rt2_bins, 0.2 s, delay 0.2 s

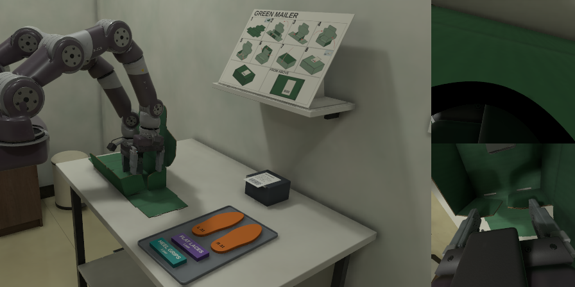R 455 -104 91, -10 0 -100, 99 -3 -10, 87. L 472 42 15, 1 0 -100, 1 -100 0, 93. Base. Camera -124 -1204 632, 59 73 -33, 79 -61 5

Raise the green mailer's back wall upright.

0 129 128 127 128 122 128 42 128 128 128 128 128 128 0 128 128 128
